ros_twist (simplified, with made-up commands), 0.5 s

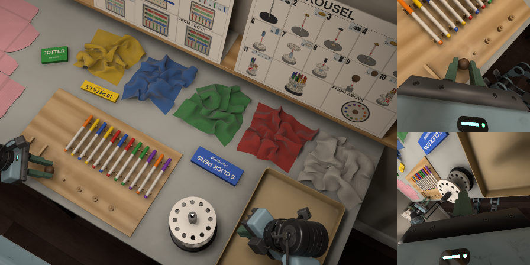R 625 -159 169, -10 51 -86, -11 -86 -50, 0. L 452 385 39, 42 -45 -79, -73 -69 1, 26. Base. Camera 406 -198 1163, 33 26 -91, 62 -79 0

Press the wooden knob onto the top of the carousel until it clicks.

right_twist: {linear: {x: 0.000, y: 0.000, z: 0.000}, angular: {x: 0.00, y: 0.00, z: 0.00}}
right_gripper: {position: 0.000}
left_twist: {linear: {x: 0.043, y: -0.139, z: 0.089}, angular: {x: 0.00, y: 0.00, z: 0.00}}
left_gripper: {position: 0.015}
cmd_vel: {linear: {x: 0.000, y: 0.000}, angular: {z: 0.000}}
